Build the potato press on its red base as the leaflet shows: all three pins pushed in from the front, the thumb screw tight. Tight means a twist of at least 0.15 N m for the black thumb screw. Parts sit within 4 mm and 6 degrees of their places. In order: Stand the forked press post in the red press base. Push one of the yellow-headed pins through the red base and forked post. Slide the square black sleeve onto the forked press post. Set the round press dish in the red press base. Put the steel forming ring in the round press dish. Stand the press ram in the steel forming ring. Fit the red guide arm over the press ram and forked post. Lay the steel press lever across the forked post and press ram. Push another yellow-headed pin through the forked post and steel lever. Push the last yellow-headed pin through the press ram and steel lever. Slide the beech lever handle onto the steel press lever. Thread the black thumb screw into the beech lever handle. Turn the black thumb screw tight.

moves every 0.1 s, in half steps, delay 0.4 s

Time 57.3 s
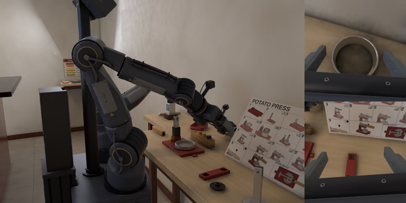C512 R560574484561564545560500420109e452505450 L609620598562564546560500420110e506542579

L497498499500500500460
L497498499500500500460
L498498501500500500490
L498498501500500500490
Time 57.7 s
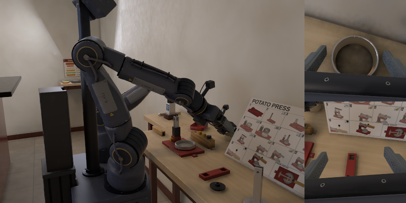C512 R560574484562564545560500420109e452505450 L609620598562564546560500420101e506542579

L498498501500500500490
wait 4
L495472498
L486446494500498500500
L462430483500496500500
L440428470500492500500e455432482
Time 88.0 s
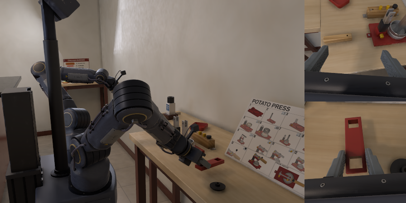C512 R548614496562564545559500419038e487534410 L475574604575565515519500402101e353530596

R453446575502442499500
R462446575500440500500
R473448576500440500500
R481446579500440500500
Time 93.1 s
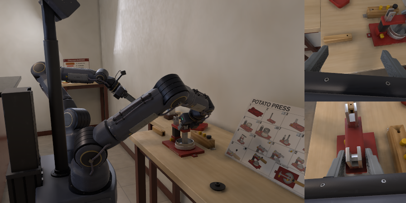C512 R536600567469564570592501539038e515537462 L475574604575565515519500402101e353530596

hold
hold
hold
hold
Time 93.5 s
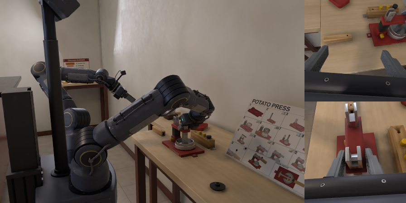C512 R536600567469564571592501540038e515537462 L475574604575565515519500402101e353530596

hold
hold
hold
hold
R504478482
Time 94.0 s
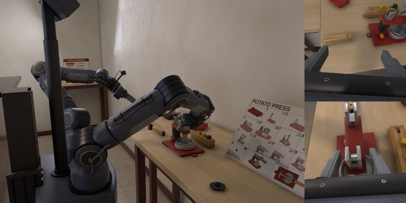C512 R536600567469564570592501540054e515537462 L475574604575565515519500402101e353530596

R512458465500502500500
R513450451500506500500
R506452441500514500500
R499460427500528500500
R491470415500540500500
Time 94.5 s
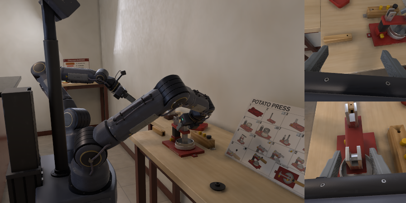C512 R536599565469564570592501540054e514536461 L475574604575565515519500402101e353530596

R486476406500546500500
R485478404500550500500
R486480402500550500500
R484480401500550500500
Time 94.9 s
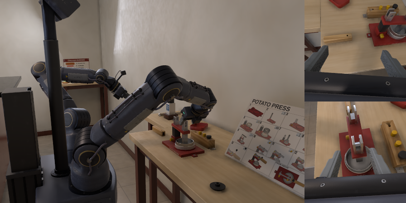C512 R538588550481564574597501524054e501523446 L475574604575565515519500402101e353530596

R484478401500550500500
R484478401498550501500
R485480400498550501500
R485478398500550500500
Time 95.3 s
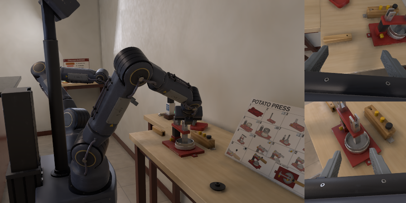C512 R535584529509564576599501487054e475510436 L475574604575565515519500402101e353530596

R485478398500550500500
R483480399500550500500
R485480403498546501500e396504561
R486482411498542501500e415508563
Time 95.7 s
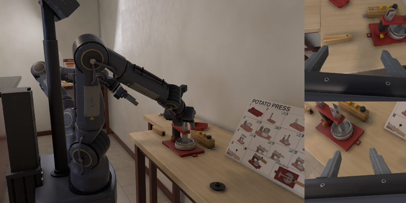C512 R532579508537564567587501451054e445503440 L475574604575565515519500402101e353530596

R493490450498524501500
R498496483500508500500
hold
hold
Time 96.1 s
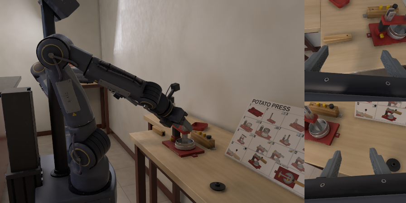C512 R529575489557564551567501425054e426503449 L475574604575565515519500402101e353530596

hold
hold
hold
R502500499
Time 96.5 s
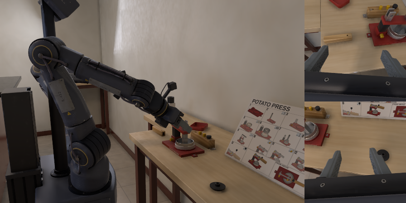C512 R528574482562564545558501418054e420504454 L475574604575565515519500402101e353530596

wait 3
B501504500
B505514500
B511528500
B515540500
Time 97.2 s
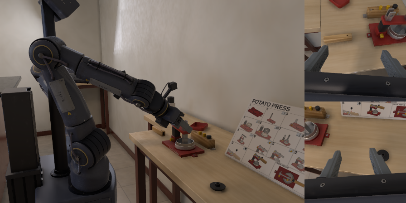C512 R528574482562564545558500419054e421504454 L475574604575565515519500402101e353530596

B518549500
B520553500
B520552500
B517546500
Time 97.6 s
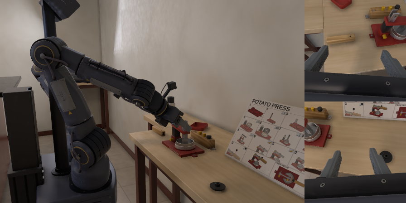C512 R527574490562564545558501419054e420504465 L475574612575564515520500402101e352530607

B513535500
B508521500
hold
hold
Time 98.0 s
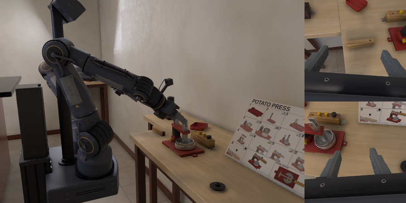C512 R526574512562564545558500419054e419504483 L474574634575564515519500402101e352530625

hold
hold
hold
R500500500
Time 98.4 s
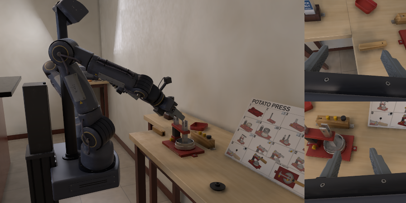C512 R526574523562564544558500419054e419503494 L473574645575565515519500402101e351529636

hold
hold
hold
L500498500
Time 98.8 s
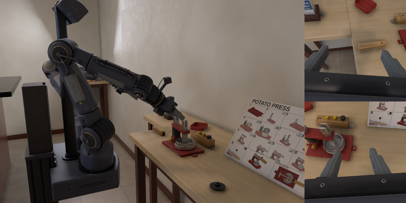C512 R526574523562564545558500419054e419504494 L473574644575565515519500402101e351530636

L506486513503496496500
L517464534506488490500
L531436561512482483500
L541408582516476474500
L549378601521472467500
L554358603526474462500
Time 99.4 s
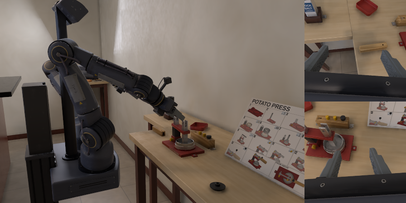C512 R526574523562564545558500419054e419503494 L474572647576563518522501402101e351529636

L562340601529480461500
L567336589532488461500e580442464
L573344573531496464500e591446468
L582366555530506471500e600456481
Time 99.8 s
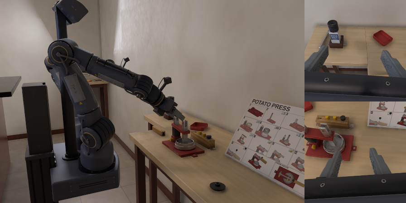C512 R526574523562564545558500419054e419503494 L485546668582539541542508410101e360518628

L587394544526514480500e603468495
L585428536520518490500
L579458532514520497500
L573486530509522504500e587502526
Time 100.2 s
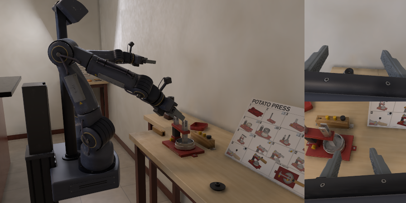C512 R526574523562564545558500419054e419503494 L499518683586511550548514414101e374509623

L560512530503518510500e574510532
L545528531499514512500e558514531
L533526521498512510500e546512524
L518522518497506508500e530510519
